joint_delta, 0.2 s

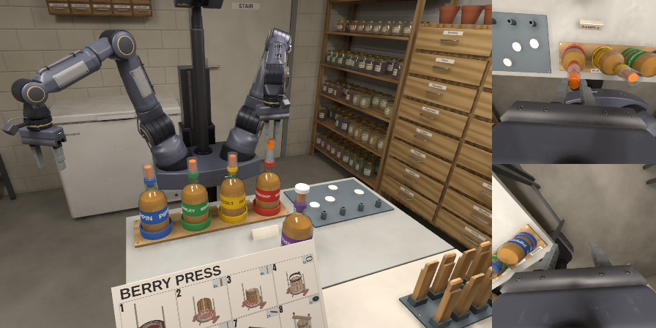R joints -18 9 -75 91 -2 70 -26, 280 -541 1032, 0 0 -100, -49 -87 0, 60. L joints -35 2 -14 111 -19 75 24, 340 174 1060, 0 0 -100, -4 -100 0, 23. Torso joints 492. Base. Camera 1269 -270 1447, -84 32 -43, 34 94 2

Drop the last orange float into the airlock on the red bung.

L507506496524497467500497 B500500500
